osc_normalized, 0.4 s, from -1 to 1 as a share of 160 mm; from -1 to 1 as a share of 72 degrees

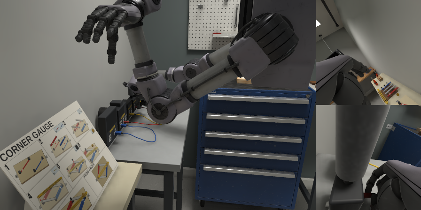R 657 -434 41, 30 -7 -95, -32 -95 -3, 0, tips 6 45 104, 21 53 109, 5 45 63, -12 43 56, -28 40 51. L 405 405 495, 12 51 -85, -6 -85 -52, 96, tips 15 12 123, 26 -105 124, 5 -106 125, -16 -106 122, -40 -102 103. Base. Camera 90 943 571, 29 -90 -32, -95 -31 0

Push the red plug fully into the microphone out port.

[-0.074, -0.034, -0.022, 0.000, 0.000, 0.000, 1.00, 0.000, 0.000, 0.000, 0.000, 0.000, 0.000, 0.000, 0.000, 0.000, 0.000, 0.000, 0.000, 0.000, 0.000, 0.000, 0.000, 0.000, 0.000, 0.000, 0.000, 0.000, -1.00, 0.000, 0.000, 0.000, 0.000, 0.000, 0.000, 0.000, 0.000, 0.000, 0.000, 0.000, 0.000, 0.000, 0.000, 0.000, 0.001, 0.001, 0.001]
